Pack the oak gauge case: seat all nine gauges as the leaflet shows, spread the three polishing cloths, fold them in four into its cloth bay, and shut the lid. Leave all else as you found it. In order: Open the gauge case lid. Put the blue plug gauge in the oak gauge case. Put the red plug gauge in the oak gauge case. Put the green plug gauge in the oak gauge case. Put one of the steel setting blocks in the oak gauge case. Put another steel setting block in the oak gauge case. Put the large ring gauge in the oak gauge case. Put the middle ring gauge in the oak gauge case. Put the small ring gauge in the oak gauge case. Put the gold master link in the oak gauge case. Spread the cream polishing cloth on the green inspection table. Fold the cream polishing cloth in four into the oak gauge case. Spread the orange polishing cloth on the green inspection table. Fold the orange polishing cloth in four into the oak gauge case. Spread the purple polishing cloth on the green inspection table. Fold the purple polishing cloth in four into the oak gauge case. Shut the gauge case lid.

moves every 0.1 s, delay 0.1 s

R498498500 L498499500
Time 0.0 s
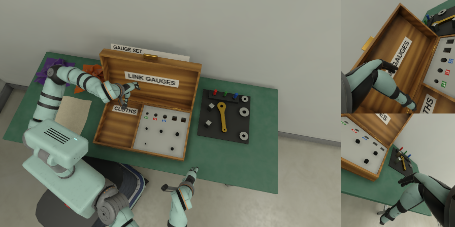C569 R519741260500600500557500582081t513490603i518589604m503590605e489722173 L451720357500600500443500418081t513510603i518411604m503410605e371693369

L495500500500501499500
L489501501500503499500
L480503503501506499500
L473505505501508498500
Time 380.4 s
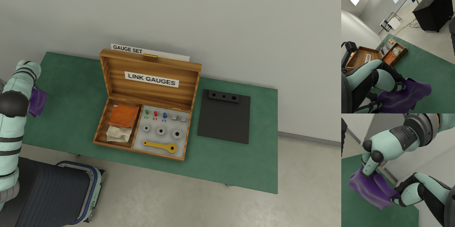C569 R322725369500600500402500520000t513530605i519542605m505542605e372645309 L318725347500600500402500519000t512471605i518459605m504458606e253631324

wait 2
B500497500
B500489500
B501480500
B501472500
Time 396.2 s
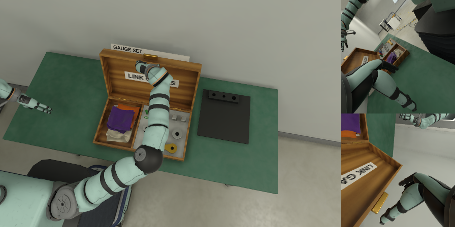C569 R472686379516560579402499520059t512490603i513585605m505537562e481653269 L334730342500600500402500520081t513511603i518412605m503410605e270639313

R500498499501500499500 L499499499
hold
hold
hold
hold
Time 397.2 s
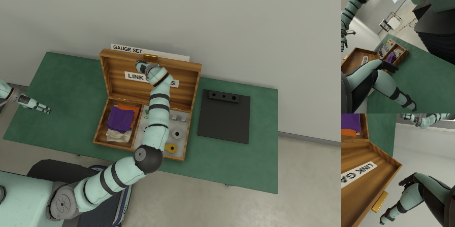C569 R472686379516559579402500520059t512490603i513585605m505537562e481653269 L334730342500600500402500520081t513511603i518412605m503410605e269639313

R499504507 L499498499
R499508512
R499510516
R498510517
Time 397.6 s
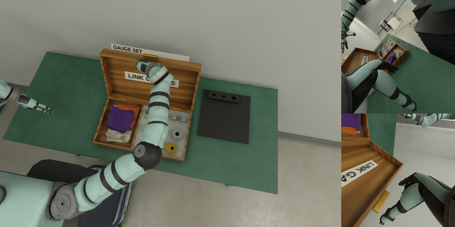C569 R472689383516559579402500520059t512490603i513585605m505537562e480655273 L334730341500600500402500520081t513511603i518412605m503410605e269639313

R499508514
R499505509
R499502504
hold
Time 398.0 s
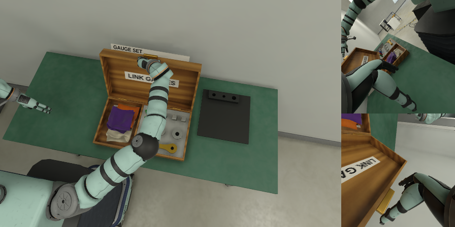C569 R472693389516559579402500520059t512490603i513585605m505537562e477659280 L334730342500600500402500520081t513511603i518412605m503410605e269639313

hold
hold
R499499499
hold
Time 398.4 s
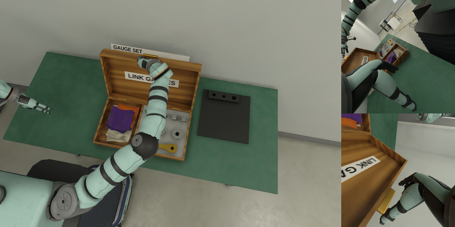C569 R472693390516559579402500520059t512490603i513585605m505537562e477659280 L334730342500600500402500520081t513511603i518412605m503410605e269639313

hold
R499500501
R500501504
R501503507
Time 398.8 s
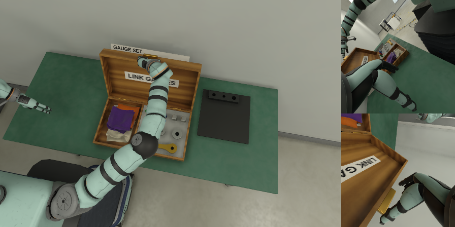C569 R472694391516559579402500520059t512490603i513585605m505537562e476659281 L334730342500600500402500520081t513511603i518412605m503410605e269639313

R501506509
R501506509
R501505507
R500502504
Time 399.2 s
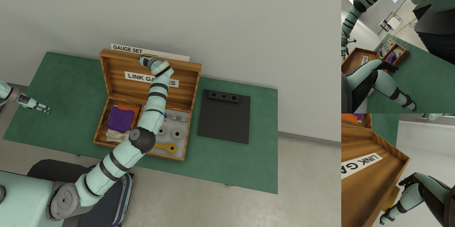C569 R473697395516559579402500520059t512490603i513585605m505537562e474663286 L334730342500600500402500520081t513511603i518412605m503410605e269639313

R499500501
R499499500
hold
hold
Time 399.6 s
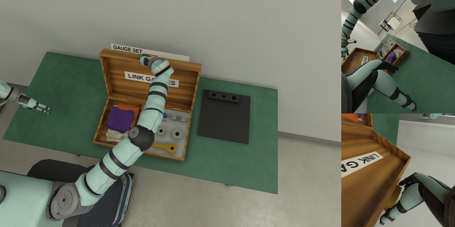C569 R473698396516559579402500520059t512490603i513585605m505537562e473664288 L334730342500600500402500520081t513511603i518412605m503410605e269639313

Rt500502501i500497501
Rt500504501i500495500
Rt500504501i500496500
Rt500505501i500498500
Ri500496500
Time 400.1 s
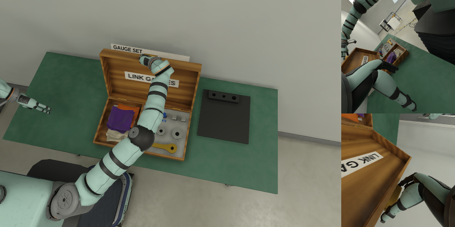C569 R473698396516559579402500520053t513493604i513580605m505537562e473664288 L334730342500600500402500520081t513511603i518412605m503410605e269639313

Rt500504500
Rt500499500
Rt500503501i500496500
Rt500517502i501482500m500500498
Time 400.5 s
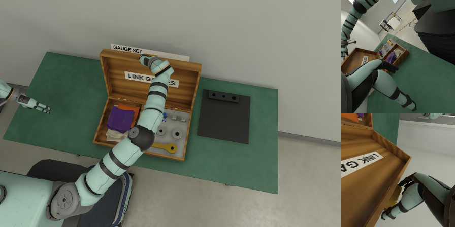C569 R473698396516559579402500520050t513495605i513577606m505537562e473664288 L334730342500600500402500520081t513511603i518412605m503410605e269639313

Rt501533501i502469497m500500497
Rt502537499i503465495
Ri503464493m500500497
Rt502536497
Rm500500497
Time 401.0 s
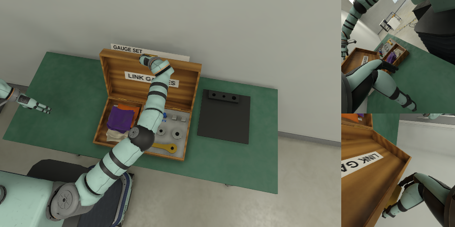C569 R473698396516559579402500520045t513499606i513576606m505537559e473664288 L334730342500600500402500520081t513511603i518412605m503410605e269639313

hold
R499498497
R499497495m500500498
R498494491499500500500
R496492486
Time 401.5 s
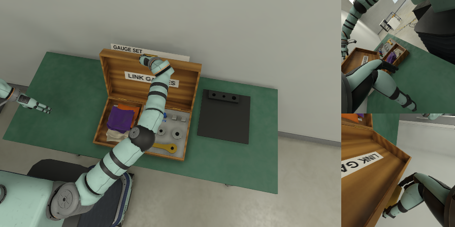C569 R473698396516559579402500520044t512499605i513575606m505537556e473664287 L334730342500600500402500520081t513511603i518412605m503410605e269639313

R495490481499500500500m500500498
R495488477498500500500
R494487474498500500500
R494488473498500500500
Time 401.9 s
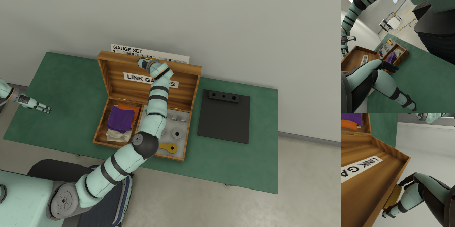C569 R472694389516561578402500520044t512499605i513575606m505537554e477659281 L334730342500600500402500520081t513511603i518412605m503410605e269639313

R494490473497500500500
R493491473497500500500
R493491473497500500500
R493492473
